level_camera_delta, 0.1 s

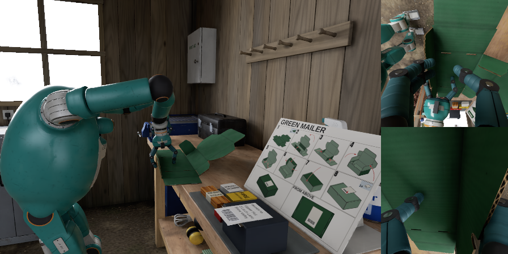R -125 362 1158, 8 99 13, -97 11 -20, 74, tips 0 -47 145, 12 44 146, -12 44 146. L -155 266 1324, 7 94 -33, 98 0 20, 32, tips 0 25 146, 12 -24 146, -12 -24 147. Base. Camera 375, 0 16 99, 100 -1 0

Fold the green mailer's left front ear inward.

R498510498499500504485t500507500i500500500m500500500 L494501504500500501499t500500500i500500500m500500500 B500500500
